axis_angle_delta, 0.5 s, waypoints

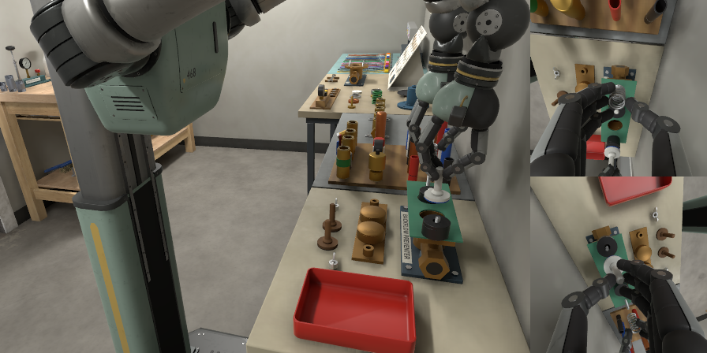R 580 -59 187, -17 4 -98, -96 20 18, 8, tips 0 -12 144, 23 7 145, 0 13 147, -23 7 145. L 581 113 171, -2 0 -100, 100 0 -2, 22, tips 0 18 145, 23 -13 145, 0 -22 147, -23 -13 145. Base. Camera 483 -725 468, -28 86 -42, 96 28 -5

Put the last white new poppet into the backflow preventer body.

right position: 0.3 3.3 -3.7; rotation: 0.02 -0.01 1.00 11.6; gripper: 0.0; thumb: 0.0 0.5 -0.2; index: 0.0 0.0 0.0; middle: 0.0 -0.9 -0.3; ring: 0.0 0.0 0.0
left position: 0.0 0.0 0.0; rotation: -1.00 0.02 -0.07 0.1; gripper: 0.7; thumb: 0.0 -0.7 -0.2; index: 0.0 0.0 0.0; middle: 0.0 1.1 -0.3; ring: 0.0 0.0 0.0
base: 0.0 0.0 0.0
